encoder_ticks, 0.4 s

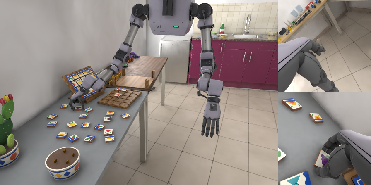R joints 17 17 47 -21 -47 72, 494 -527 15, 0 0 -100, 46 -89 0, 45, tips 15 16 125, 23 76 125, 5 76 125, -11 40 66, -27 38 60. L joints 6 11 86 11 -55 -1, 518 346 83, 0 0 -100, -100 0 0, 96, tips 15 12 123, 26 -105 124, 5 -106 125, -16 -106 122, -40 -102 103. Torso joints 570. Base. Camera 1428 362 676, -83 -36 -41, -39 92 -2
2241,2241,2586,1811,1513,2868,45,15,16,125,23,76,125,5,76,125,-11,40,66,-27,38,60,2114,2173,3025,2179,1426,2038,96,15,12,123,26,-105,124,5,-106,125,-16,-106,122,-40,-102,103,570,0,0,2048

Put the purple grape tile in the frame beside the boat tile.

2197,2251,2716,1839,1421,2844,29,16,31,122,22,67,124,5,68,124,-11,40,61,-27,38,56,2114,2174,3025,2179,1425,2038,96,15,12,123,26,-105,124,5,-106,125,-16,-106,122,-40,-102,103,570,0,0,2048
